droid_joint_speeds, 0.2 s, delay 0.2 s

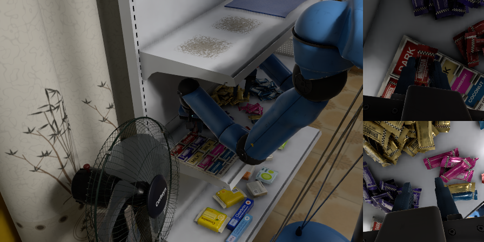R joints 14 17 100 8 -114 45, 529 -296 801, 8 11 -99, -82 -56 -13, 37. L joints -18 23 85 15 -98 -52, 565 -6 782, 9 -30 -95, -96 -28 0, 27. Torso joints 581. Base. Camera -126 999 1669, 49 -65 -57, -82 -57 -5

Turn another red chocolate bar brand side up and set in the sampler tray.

[-0.02, 0.00, -0.01, -0.08, 0.02, 0.02, 0.61, -0.14, 0.34, -0.73, -0.49, 0.01, -0.53, 0.82, 0.000, 0.000, 0.000, 0.00]
